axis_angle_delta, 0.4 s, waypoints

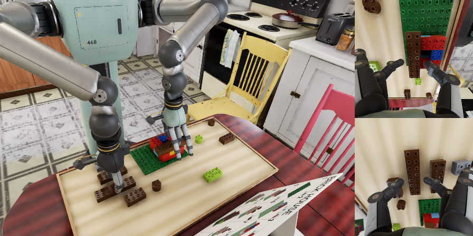R 586 -165 816, 1 0 -100, -100 1 -1, 43, tips 0 -31 145, 23 99 132, 0 29 147, -23 102 129. L 545 70 860, 1 1 -100, -100 9 0, 43, tips 0 31 144, 23 -98 133, 0 -29 146, -23 -96 134. Base. Camera 1050 -279 1411, -65 47 -60, 55 83 7

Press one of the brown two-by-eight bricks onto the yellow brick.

right position: 0.0 0.0 0.0; gripper: 4.3; thumb: 0.0 -0.1 0.0; index: 0.0 0.3 -0.3; middle: 0.0 0.0 0.0; ring: 0.0 0.0 0.0
left position: -0.1 -0.1 0.1; rotation: 0.00 0.02 -1.00 31.7; gripper: 4.3; thumb: 0.0 0.0 0.0; index: 0.0 -0.4 -0.3; middle: 0.0 0.0 0.0; ring: 0.0 -0.7 -0.6
base: 0.0 0.0 0.0
